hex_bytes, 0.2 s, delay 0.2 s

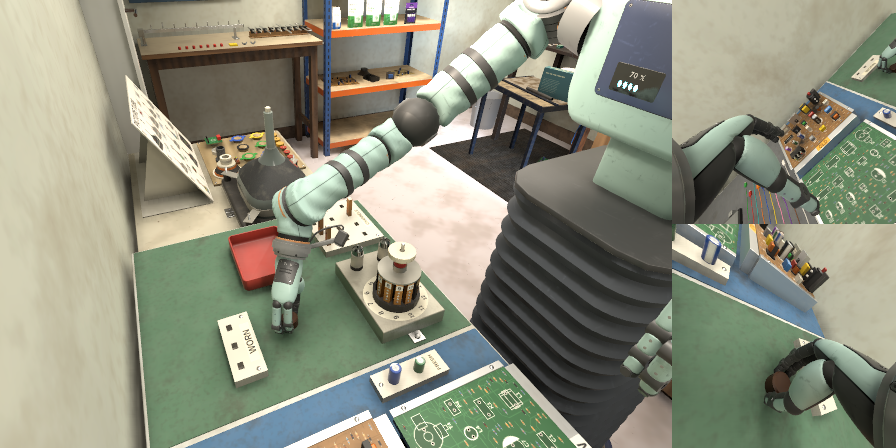R -69 550 465, 0 100 0, -28 0 -96, 24, tips 12 20 104, 20 56 105, 5 57 105. L 264 246 187, 0 100 0, 90 0 43, 81, tips 13 10 103, 18 -89 104, 3 -90 105. Base. Camera 562, 1 59 81, 100 -2 0

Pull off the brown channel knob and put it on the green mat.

7FD7FF7908008008008728007C97FE80084B7FE7FF84C7FE8037FC801800800800000800800800800800800800800800800800800
